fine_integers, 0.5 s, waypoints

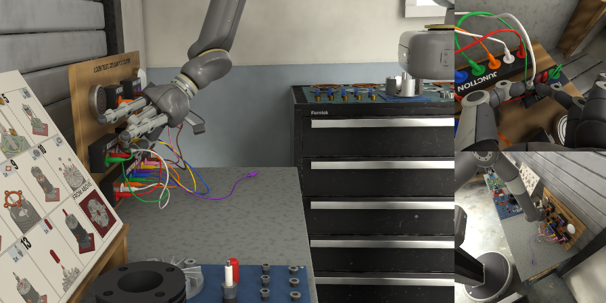R 732 140 153, 56 52 -64, -16 83 53, 18, tips 0 -22 158, 30 125 157, 0 20 160, -30 120 161. Base. Camera 274 1131 411, 22 -94 -24, -97 -22 -3
73244,13976,15333,189,23969,7592,1842,0,-2192,15823,3034,12482,15692,0,1979,16004,-3034,11975,16135,0,0,0

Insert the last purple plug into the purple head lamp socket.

66916,9273,17364,2780,23553,5936,1664,0,-2116,15897,3034,12487,15699,0,1897,16026,-3034,12445,15644,-26,3,1
